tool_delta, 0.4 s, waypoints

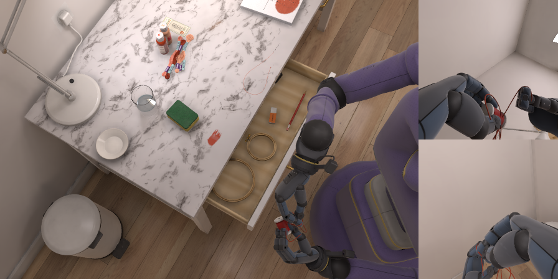R 139 940 135, 27 55 -79, -96 7 -28, 0, tips 17 40 104, 26 39 106, 7 39 106. L 116 998 116, -46 -38 80, 71 38 59, 9, tips 19 -26 105, 26 -50 106, 7 -51 106. Camera 1976, -7 94 34, 100 7 0

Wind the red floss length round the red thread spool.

R517567509530491497500t506534476i500476481m500486491 L500500500500500500491t499487496i500509496m500505498
